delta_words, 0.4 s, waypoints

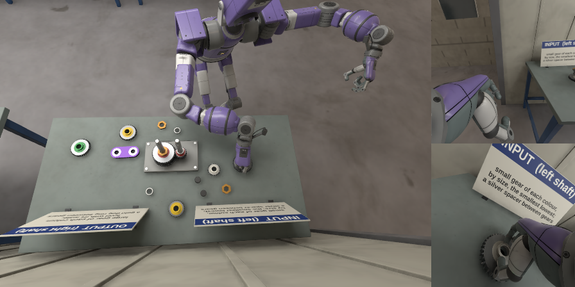R 184 934 252, 4 100 0, -9 1 -100, 16, tips 17 24 107, 18 67 107, 6 44 65, -10 41 58. L 670 761 590, -46 87 -17, -34 0 94, 27, tips 17 -18 107, 17 -76 107, 7 -44 74, -10 -41 66. Base. Camera 944, 6 93 35, 100 -6 0

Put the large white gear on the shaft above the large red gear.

R left 2 up 21 ccw 1 close 15t501514495i502486494m500501498r500501499 L right 0 open 1t500500500i500500500m500500499r500500500 B500500500
